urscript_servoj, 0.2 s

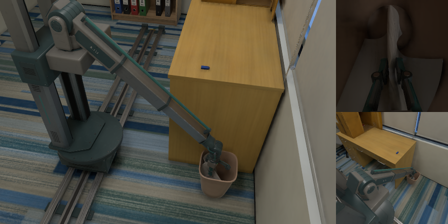R joints 2 49 284 275 0 -49 -165, 818 -25 161, 0 0 -100, -29 -96 0, 15. Torso joints 567. Base. Camera 804 -1091 1674, -17 69 -70, 97 25 1
servoj([0.0312, 0.8554, 0.284, 0.275, -0.0050, -0.8576, -2.8722])
rq_move(215)
set_torso([0.567])
set_base([0.000, 0.000, 0.0000])

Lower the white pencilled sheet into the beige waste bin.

servoj([0.0312, 0.8584, 0.282, 0.274, -0.0050, -0.8607, -2.8722])
rq_move(124)
